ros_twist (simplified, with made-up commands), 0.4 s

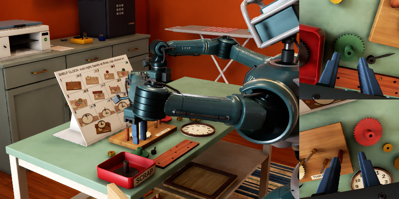R 538 -135 123, 0 0 -100, -15 -99 0, 31. L 459 174 73, -1 0 -100, -15 -99 0, 31. Base. Camera -140 1253 604, 44 -85 -30, -89 -46 0

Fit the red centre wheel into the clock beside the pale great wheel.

right_twist: {linear: {x: 0.007, y: -0.119, z: -0.094}, angular: {x: 0.00, y: 0.00, z: 0.00}}
right_gripper: {position: 0.031}
left_twist: {linear: {x: 0.000, y: 0.000, z: 0.000}, angular: {x: 0.00, y: 0.00, z: 0.00}}
left_gripper: {position: 0.031}
cmd_vel: {linear: {x: 0.000, y: 0.000}, angular: {z: 0.000}}
